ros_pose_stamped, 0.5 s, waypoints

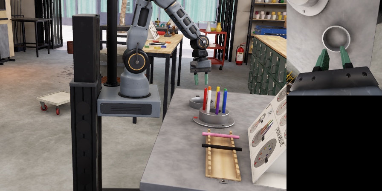R 380 13 970, 11 -14 -99, -95 28 -14, 34. Base. Camera 60 -1481 1330, 3 96 -28, 100 -2 3
pose: {position: {x: 0.3803, y: 0.0131, z: 0.9700}, orientation: {x: -0.595, y: 0.799, z: -0.086, w: 0.003}}
gripper: {position: 0.0335}
base: {forward: 0.0000, left: 0.0000, turn_left: 0.000}

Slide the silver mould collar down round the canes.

pose: {position: {x: 0.3855, y: 0.0903, z: 0.9038}, orientation: {x: -0.701, y: 0.696, z: -0.110, w: -0.110}}
base: {forward: 0.0001, left: 0.0000, turn_left: 0.000}
